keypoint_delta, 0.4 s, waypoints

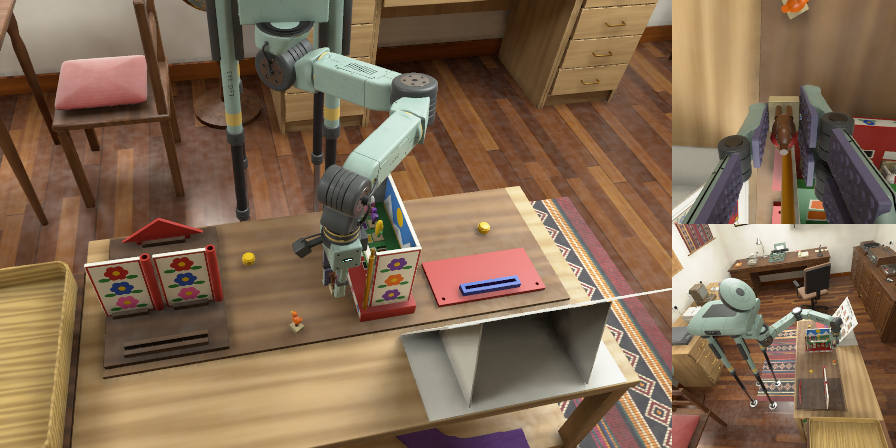R 43 887 663, 0 100 0, -29 0 96, 21. Base. Camera 1782, 3 74 68, 100 -5 0

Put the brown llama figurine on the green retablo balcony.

R543457545480501522520501480 B500500500
